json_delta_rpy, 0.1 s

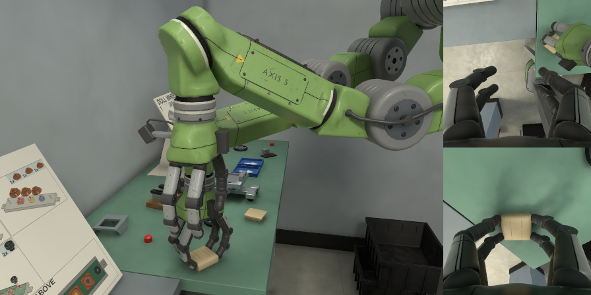R 468 233 819, 0 0 -100, -55 -83 0, 47, tips 18 -33 146, 18 30 146, -18 31 145, -18 -32 146. L 414 367 988, 0 0 -100, 0 -100 0, 70, tips 18 43 147, 18 -43 147, -18 -43 147, -18 43 147. Base. Camera 213 817 1245, 32 -90 -29, -94 -34 -1

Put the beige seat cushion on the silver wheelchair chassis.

{"right": {"position": {"x": 0.9, "y": -3.3, "z": 11.0}, "rotation": {"roll": 0.0, "pitch": 0.1, "yaw": 1.0}, "grip": 0.25, "thumb": {"thumb_x": 0.0, "thumb_y": -4.3, "thumb_z": 1.0}, "index": {"index_x": 0.0, "index_y": 7.1, "index_z": 2.9}, "middle": {"middle_x": 0.0, "middle_y": 6.1, "middle_z": 2.7}, "ring": {"ring_x": 0.0, "ring_y": -6.3, "ring_z": 2.9}}}
